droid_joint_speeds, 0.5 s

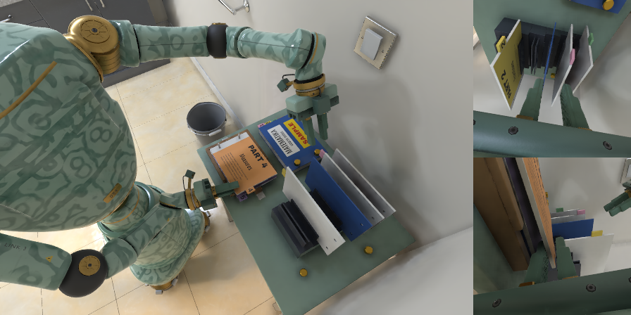R joints 55 -9 -121 67 -37 -72 -127, 421 210 47, 72 69 2, -8 5 100, 12. L joints 64 54 -41 86 105 -96 16, 596 352 239, 41 -29 -86, 56 83 -1, 26. Torso joints 343. Base. Camera 637 -45 750, -32 42 -85, 87 49 -8

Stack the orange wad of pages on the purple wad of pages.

[0.08, 0.07, 0.00, -0.02, -0.06, 0.08, 0.10, 0.89, 0.36, -0.62, 0.01, -1.25, -0.29, 0.18, -0.72, 0.77, 0.000, 0.000, 0.000, 0.000]
